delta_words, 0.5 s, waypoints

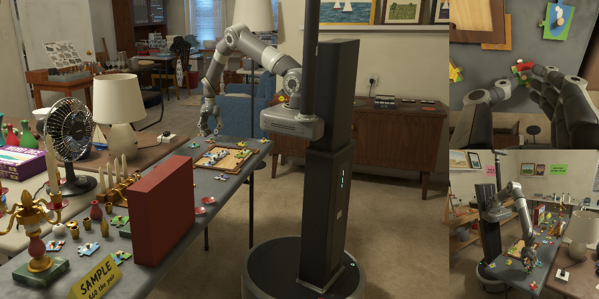R -87 665 2135, 0 100 -1, -92 0 38, 24, tips 0 -25 176, 30 22 178, 0 22 178, -30 22 178. Base. Camera 722, -1 34 94, 100 2 0

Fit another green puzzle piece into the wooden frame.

R left 1 down 7 tipaway 0 close 2t500503499i500499500m500499500r500500500
